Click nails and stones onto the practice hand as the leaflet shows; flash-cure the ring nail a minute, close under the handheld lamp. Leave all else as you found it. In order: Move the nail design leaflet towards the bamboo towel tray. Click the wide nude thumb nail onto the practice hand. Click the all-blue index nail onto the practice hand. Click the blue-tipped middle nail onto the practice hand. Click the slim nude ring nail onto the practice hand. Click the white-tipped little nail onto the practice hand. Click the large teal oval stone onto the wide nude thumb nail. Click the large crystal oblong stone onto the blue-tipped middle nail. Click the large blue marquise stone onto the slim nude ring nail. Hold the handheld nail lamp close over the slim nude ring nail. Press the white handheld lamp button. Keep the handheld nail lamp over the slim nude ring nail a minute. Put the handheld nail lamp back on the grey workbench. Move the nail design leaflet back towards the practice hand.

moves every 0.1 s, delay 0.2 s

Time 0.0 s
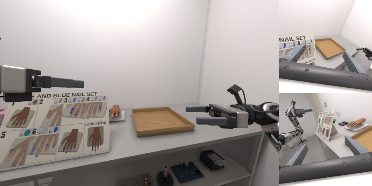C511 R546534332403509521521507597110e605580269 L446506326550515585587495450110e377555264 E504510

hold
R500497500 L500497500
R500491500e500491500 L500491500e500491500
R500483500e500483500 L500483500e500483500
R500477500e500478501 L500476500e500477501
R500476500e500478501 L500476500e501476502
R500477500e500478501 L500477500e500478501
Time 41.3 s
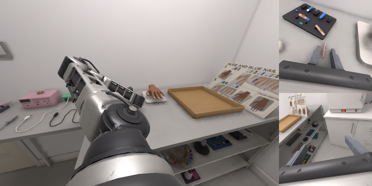C527 R600540175564542564571500430110e529572110 L485596395479560577596500526029e441520337 E578527

L494499498
L493500498
L493500498
L493500498
L493500498
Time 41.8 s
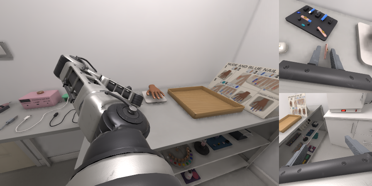C527 R600540175564542564571500430110e529572110 L483595394479560577596500526029e439519334 E578527

L492500499
L493499500
L498494503
L502489506
L503486508
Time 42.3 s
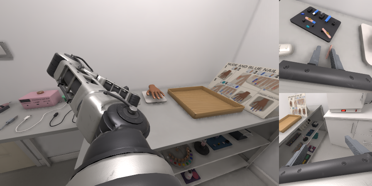C527 R600540175564542564571500430110e529572110 L479594394479560577596500526029e437517332 E578527

L504486508
L503492505
hold
hold
hold
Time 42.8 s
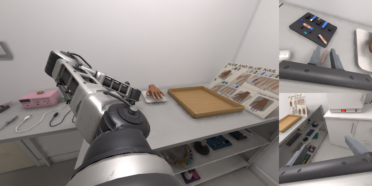C527 R600540175564542564571500430110e529572110 L481588397479560577596500526029e437516331 E578527

L497503501499507500500
L494506501498514499500
L491507500497517499500
L493507500497516500500
L495506500498511500500
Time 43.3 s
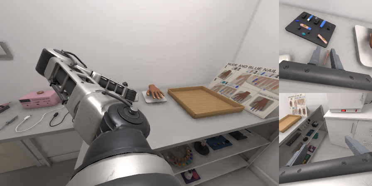C527 R600540175564542564571500430110e529572110 L479591398492562578600500510029e433513325 E578527

L498506500
L499505500499501500500
L500505500
L500503500500500500500
L500501500
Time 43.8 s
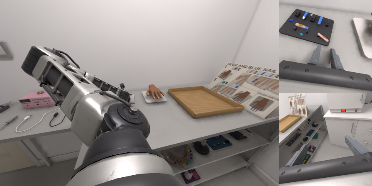C527 R600540175564542564571500430110e529572110 L477594398500564577600500500028e431513323 E578527

L499501500
L498501500
L497501500
L496502500
L496502500
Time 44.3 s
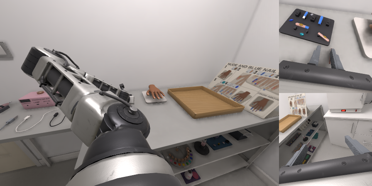C527 R600540175564542564571500430110e529572110 L477594398500564577600500500029e431513322 E578527

L497502500
L498503500
L498503500
L498500500
L499496501
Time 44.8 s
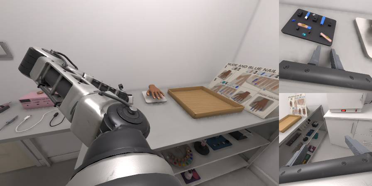C527 R600540175564542564571500430110e529572110 L475594398500564577600500500029e430514321 E578527

L504492501
L509490501
L512490501
L511491501
L507495501
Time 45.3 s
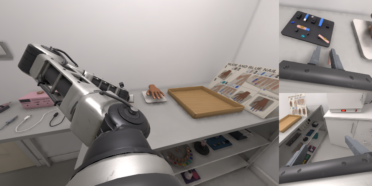C527 R600540175564542564571500430110e529572110 L478590398500564577600500500029e432511322 E578527

hold
hold
hold
L503506500500501500500
L507512501500502500500
L508514501
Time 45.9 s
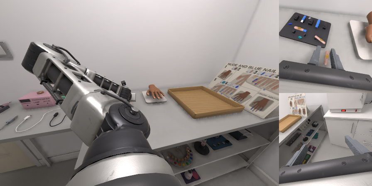C527 R600540175564542564571500430110e529572110 L480589398500564577600500500029e433511323 E578527

L506513501500501500500
L503511500
L501508500
L500505500
hold
